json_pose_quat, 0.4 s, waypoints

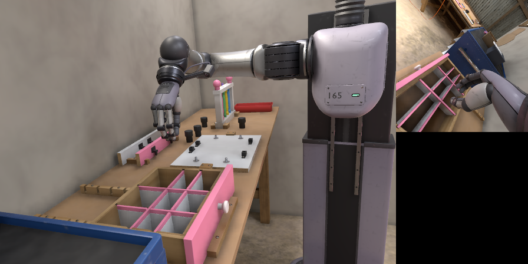R 399 -329 972, -3 0 -100, 98 18 -3, 20, tips 13 23 105, 20 55 106, 5 55 105, -8 34 55. Base. Camera 884 31 1135, -82 -50 -27, -49 86 -10
{"arm": {"position": [0.399, -0.329, 0.972], "rotation": [0.010, -0.640, -0.768, 0.010], "gripper": 0.020, "thumb": [0.013, 0.023, 0.105], "index": [0.020, 0.055, 0.106], "middle": [0.005, 0.055, 0.105], "ring": [-0.008, 0.034, 0.055]}, "base": [0.000, 0.000, 0.000]}

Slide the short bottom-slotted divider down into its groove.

{"done": true}
